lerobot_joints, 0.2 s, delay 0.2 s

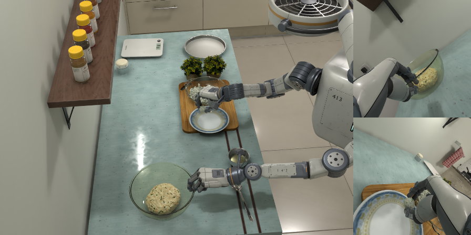R joints -28 32 44 131 -4 -102 64, 216 -532 828, 1 -27 -96, 0 -96 27, 24, tips 15 27 124, 23 64 125, 6 67 125, -10 40 63, -21 39 57. L joints 67 -20 -84 35 13 -10 56, 575 -282 839, 42 -44 -79, -54 58 -61, 1, tips 15 -38 124, 23 -54 125, 6 -53 125, -10 -43 56, -22 -42 50. Torso joints 475. Camera 1255 320 2031, -52 -51 -68, -67 74 -4
{"right_j1.pos": -28.4, "right_j2.pos": 32.3, "right_j3.pos": 43.9, "right_j4.pos": 131.5, "right_j5.pos": -4.5, "right_j6.pos": -102.4, "right_j7.pos": 63.9, "right_grip.pos": 25, "right_thumb_x.pos": 14.8, "right_thumb_y.pos": 26.6, "right_thumb_z.pos": 123.7, "right_index_x.pos": 23.4, "right_index_y.pos": 64.2, "right_index_z.pos": 125.0, "right_middle_x.pos": 6.5, "right_middle_y.pos": 66.6, "right_middle_z.pos": 125.0, "right_ring_x.pos": -9.5, "right_ring_y.pos": 40.2, "right_ring_z.pos": 62.7, "right_little_x.pos": -21.2, "right_little_y.pos": 39.3, "right_little_z.pos": 56.6, "left_j1.pos": 67.5, "left_j2.pos": -19.7, "left_j3.pos": -84.2, "left_j4.pos": 34.9, "left_j5.pos": 12.5, "left_j6.pos": -9.9, "left_j7.pos": 55.7, "left_grip.pos": 1, "left_thumb_x.pos": 14.8, "left_thumb_y.pos": -37.8, "left_thumb_z.pos": 123.7, "left_index_x.pos": 23.3, "left_index_y.pos": -53.7, "left_index_z.pos": 125.0, "left_middle_x.pos": 6.0, "left_middle_y.pos": -53.1, "left_middle_z.pos": 125.0, "left_ring_x.pos": -10.1, "left_ring_y.pos": -43.1, "left_ring_z.pos": 55.7, "left_little_x.pos": -21.9, "left_little_y.pos": -41.8, "left_little_z.pos": 50.5, "t1.pos": 475.1}

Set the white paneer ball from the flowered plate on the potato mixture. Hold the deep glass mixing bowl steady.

{"right_j1.pos": -27.4, "right_j2.pos": 33.7, "right_j3.pos": 45.6, "right_j4.pos": 132.7, "right_j5.pos": -3.1, "right_j6.pos": -105.2, "right_j7.pos": 62.2, "right_grip.pos": 24, "right_thumb_x.pos": 15.0, "right_thumb_y.pos": 26.6, "right_thumb_z.pos": 123.3, "right_index_x.pos": 23.3, "right_index_y.pos": 63.5, "right_index_z.pos": 124.8, "right_middle_x.pos": 6.5, "right_middle_y.pos": 66.5, "right_middle_z.pos": 125.0, "right_ring_x.pos": -9.6, "right_ring_y.pos": 40.4, "right_ring_z.pos": 62.6, "right_little_x.pos": -21.0, "right_little_y.pos": 39.2, "right_little_z.pos": 56.4, "left_j1.pos": 67.4, "left_j2.pos": -19.7, "left_j3.pos": -84.1, "left_j4.pos": 34.8, "left_j5.pos": 12.4, "left_j6.pos": -9.9, "left_j7.pos": 55.7, "left_grip.pos": 0, "left_thumb_x.pos": 15.2, "left_thumb_y.pos": -47.4, "left_thumb_z.pos": 120.7, "left_index_x.pos": 22.3, "left_index_y.pos": -49.0, "left_index_z.pos": 123.3, "left_middle_x.pos": 5.4, "left_middle_y.pos": -49.8, "left_middle_z.pos": 122.6, "left_ring_x.pos": -10.3, "left_ring_y.pos": -43.4, "left_ring_z.pos": 55.5, "left_little_x.pos": -21.5, "left_little_y.pos": -41.8, "left_little_z.pos": 50.5, "t1.pos": 475.1}
